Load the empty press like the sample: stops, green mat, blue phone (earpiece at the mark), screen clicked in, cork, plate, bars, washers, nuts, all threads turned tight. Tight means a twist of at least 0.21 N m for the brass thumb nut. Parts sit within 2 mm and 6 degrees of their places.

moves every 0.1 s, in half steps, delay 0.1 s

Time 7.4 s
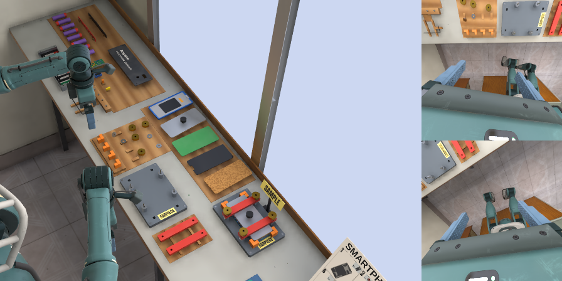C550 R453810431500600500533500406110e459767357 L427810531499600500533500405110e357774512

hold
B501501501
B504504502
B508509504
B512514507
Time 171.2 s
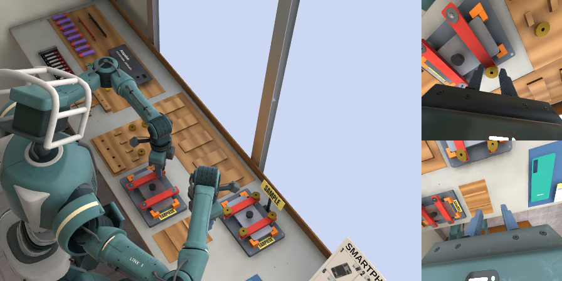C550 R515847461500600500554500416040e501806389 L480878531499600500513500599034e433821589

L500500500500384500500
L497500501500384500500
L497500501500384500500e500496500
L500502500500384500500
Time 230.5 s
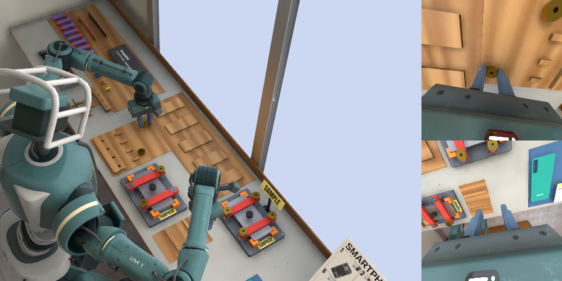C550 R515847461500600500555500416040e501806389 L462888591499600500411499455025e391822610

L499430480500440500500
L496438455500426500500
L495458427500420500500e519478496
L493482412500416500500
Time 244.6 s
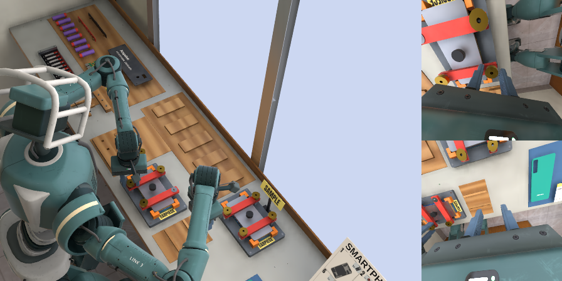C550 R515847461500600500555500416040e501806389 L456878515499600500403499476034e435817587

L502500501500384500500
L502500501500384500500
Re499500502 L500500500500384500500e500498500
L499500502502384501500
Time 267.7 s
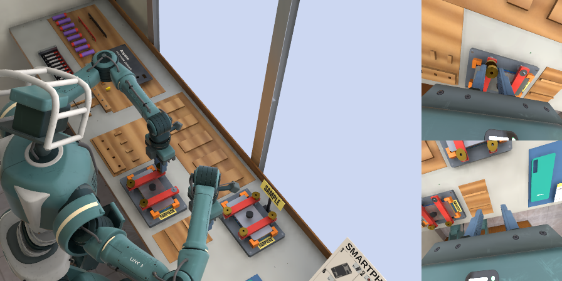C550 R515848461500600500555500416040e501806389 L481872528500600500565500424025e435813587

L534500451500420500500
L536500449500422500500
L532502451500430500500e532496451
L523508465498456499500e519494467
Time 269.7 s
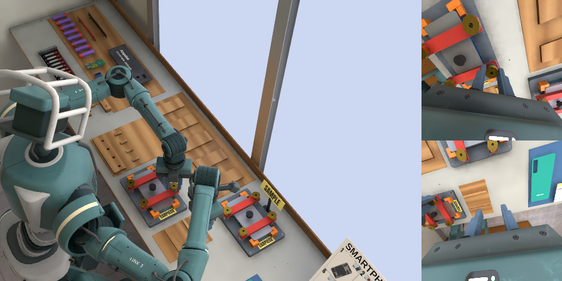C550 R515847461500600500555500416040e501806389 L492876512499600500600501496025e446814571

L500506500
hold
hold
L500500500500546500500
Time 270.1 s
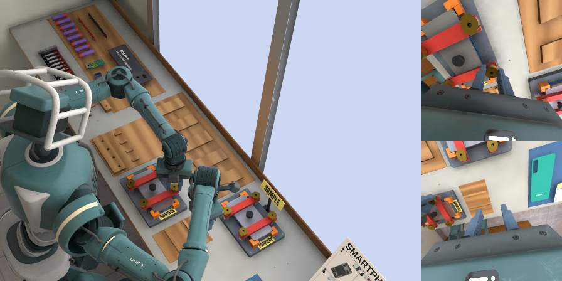C550 R515847461500600500555500416040e501806389 L492877512500600500600500496025e446815571

L500500500500592500500
L500500500500608500500
L500500500500608500500e500500500
L498500499500608500500
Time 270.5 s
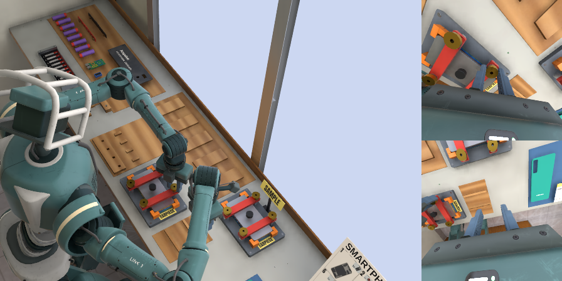C550 R515847461500600500555500416040e501806389 L492877512500600500583500444025e447816571

L498500499500610500500
L498500499500610500500
L498500499500608500500e500502500
L498500499500608500500
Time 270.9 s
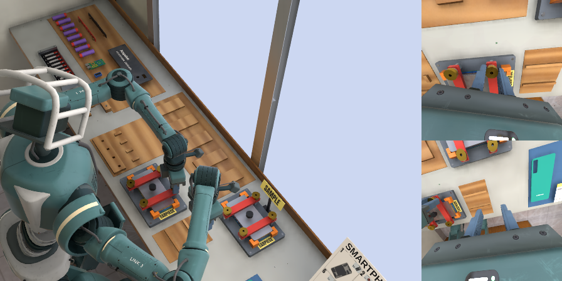C550 R515847461500600500555500416040e501806389 L493877512500600500515500401025e447817571

L498500499500608500500
L497500501500608500500e499502502
L497500501500610500500
L497502501500610500500e499498502
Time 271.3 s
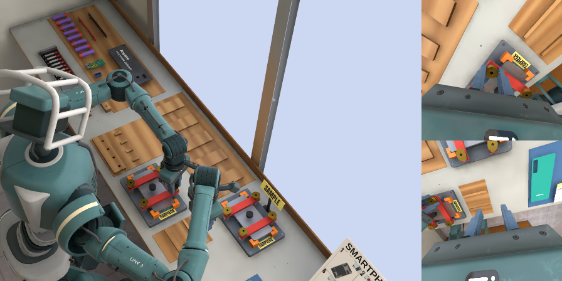C550 R515847461500600500555500416040e501806389 L493877512500600500438500422025e447818571

L497502501500608500500
L497502501500608500500
L497502501500608500500
L497502501500608500500e500498500
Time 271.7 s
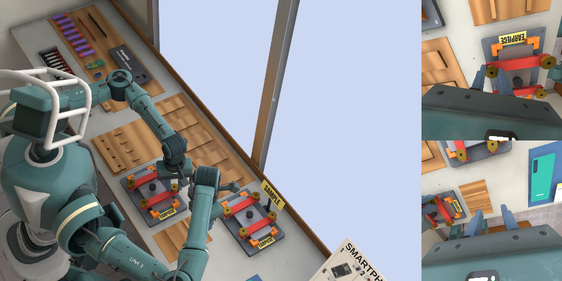C550 R515847461500600500554500416040e501806389 L492877512500600500400500494025e447818571

L499502502500608500500
L499502502500610500500
L499502502500608500500
L499502502500608500500e500498500
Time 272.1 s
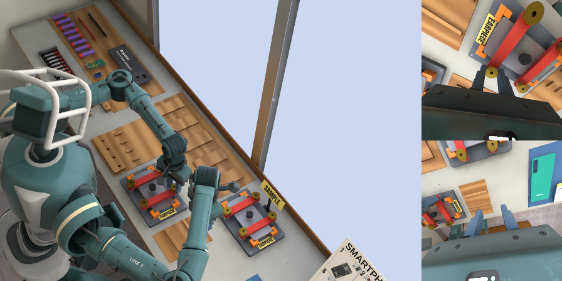C550 R515847461500600500555500416040e501806389 L492877512500600500428500569025e447818571

L499502502500608500500
L499502502500608500500
L499502502500608500500
L499502502500608500500e500500500
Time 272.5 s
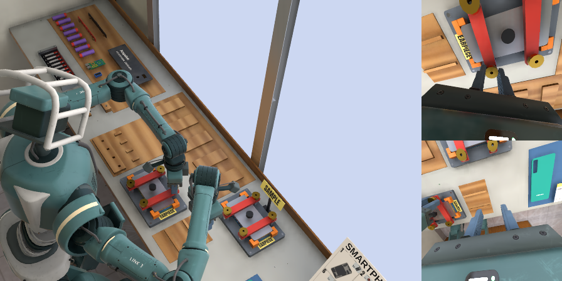C550 R515847461500600500555500416040e501806389 L492877512499600500502500600025e447819571

L499502502500602500510
L499502502500566500509
L500500500500516500500
L501500498500456500500
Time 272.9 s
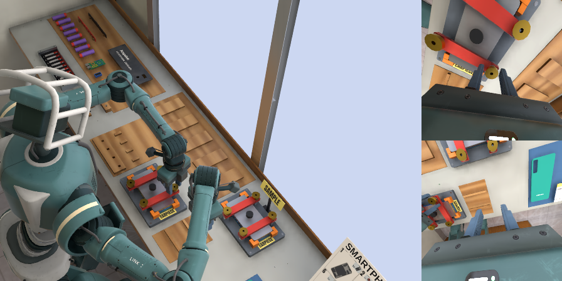C550 R515847461500600500555500416040e501806389 L492877512499600500565500576034e446819571

L501500498500408500500e501498498
L501500498500388500500
Re498500499 L500500500500384500500e500494500
L498500499500384500500
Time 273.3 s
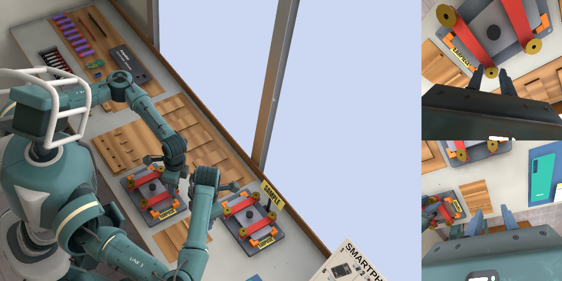C550 R515847461500600500555500416040e501806389 L492877512499600500515500599034e447819571

L500498500501384498500
L501498498500384500500
L501500498500384500500e502496497
L501500498500382500500
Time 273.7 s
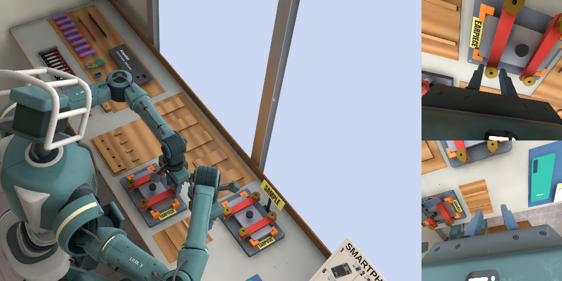C550 R515847461500600500554500416040e500806389 L492877512500600500433500574034e447819571

L500500500500384500500e501496498
L502502501500384500500
L502500501500384500500e501496498
Re502508501 L500500500500384500500
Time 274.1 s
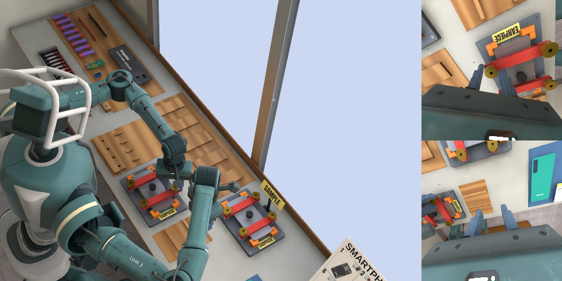C550 R515848461500600500555500416040e500805389 L492877512500600500400500495034e447818571

L500500500500384500500e501496498
L500500500500384500500
L502498501500384500500e501496498
L500500500500384500500
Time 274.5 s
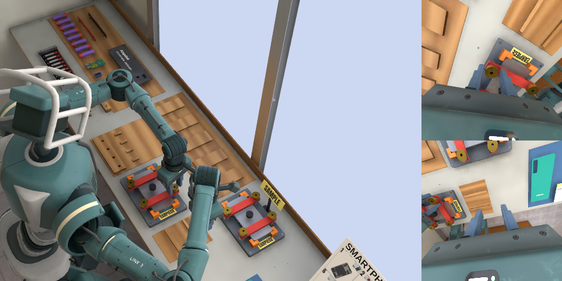C550 R515847461500600500555500416040e501806389 L492877512500600500441500419034e447817571

L502500501500384500500e500496500
L499500502500386500500
L499500502500386500500e497492501
L499502502498384499500
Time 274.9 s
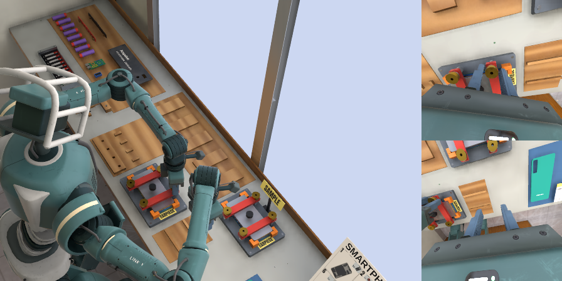C550 R515847461500600500555500416040e501805389 L492877512500600501525501403034e447817571

L500498500498384499500
L500498500500384500500
L498502499500384500500e501492498
L498502499500384500500
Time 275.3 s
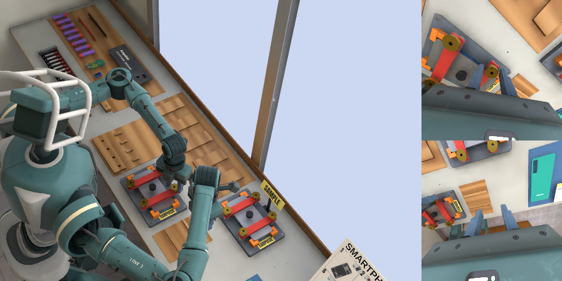C550 R515847461500600500554500416040e501807389 L492877512500600500591500458034e446816571

L499500502500392500489
L499500502500430500500
L500500500500472500500
hold
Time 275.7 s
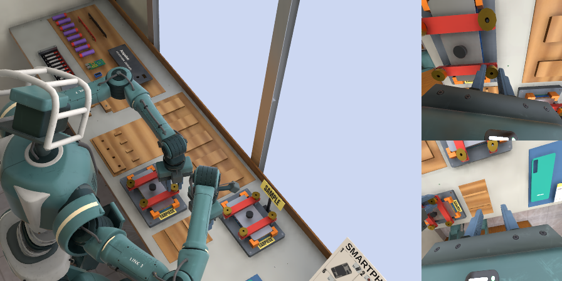C550 R515848461500600500555500416040e501806389 L492877512500600500595500530026e447815571

hold
L500500500500502500497
hold
L500500500500508500500
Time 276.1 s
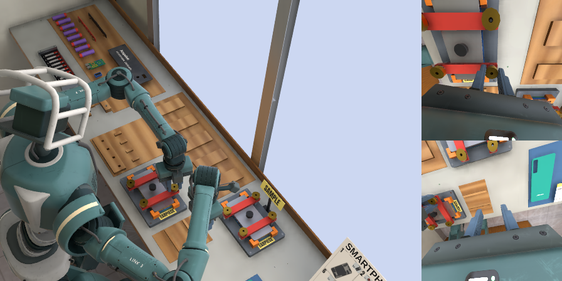C550 R515847461500600500555500416040e501806389 L492877512500600500595500533025e447815571

L500500500500548500500e501498498
L500500500500592500500
L500500500500612500500
L500500500499616502500e500502500
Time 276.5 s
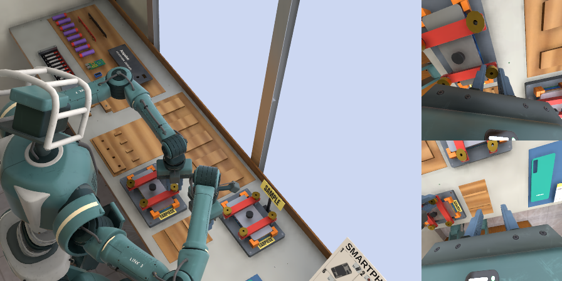C550 R515847461500600500555500416040e501806389 L492877512500600500600500497025e446816571

L498500499500616500500
L498500499500616500500
L498500499500618500500e500500500
L498500499500618500500
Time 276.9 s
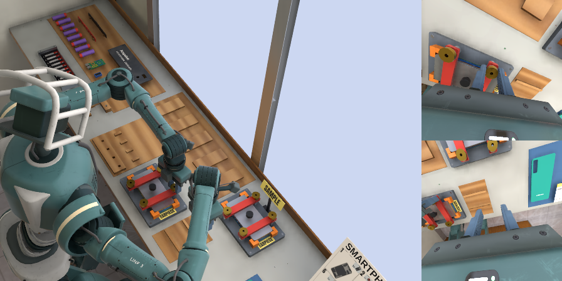C550 R515848461500600500554500416040e501806389 L493877512500600500561500421025e447817571

L498500499502616501500
L498500499502616501500
L498500499500616500500e499500502
L497500501500616500500
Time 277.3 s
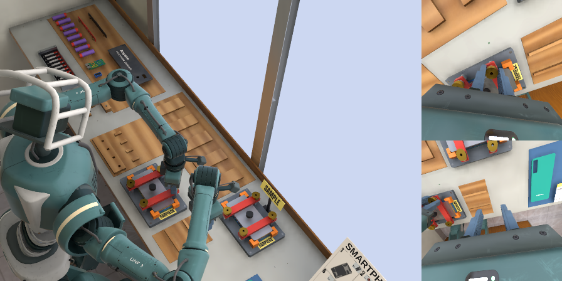C550 R515847461500600500555500416040e501806389 L493877512500600500477500403025e447818571

L497500501502616501500
L497500501502616501500
L497500501500616500500e500500500
L497500501500616500500
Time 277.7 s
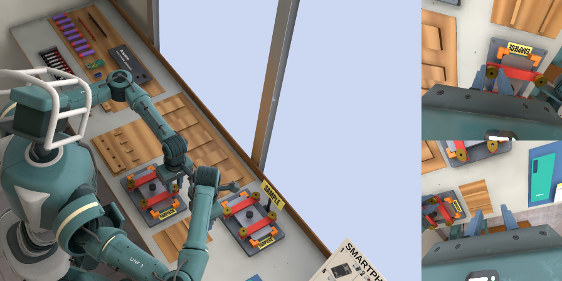C550 R515847461500600500555500416040e501806389 L493878511500600500410500456025e447818571

L499500502502616501500
L499500502500616500500e500500500
L499500502500616500500
L499500502501616498500
